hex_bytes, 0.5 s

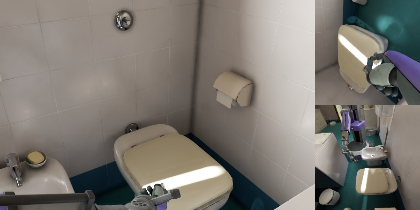R -7 588 598, -10 -5 99, 34 94 8, 0, tips 32 78 94, 29 110 116, 5 29 74, -8 26 69, -19 29 64. Camera 1115, 0 50 87, 100 0 0

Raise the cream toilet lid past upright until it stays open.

770A9679888BB89A90FFF800800800800800800800800800800800800800800800
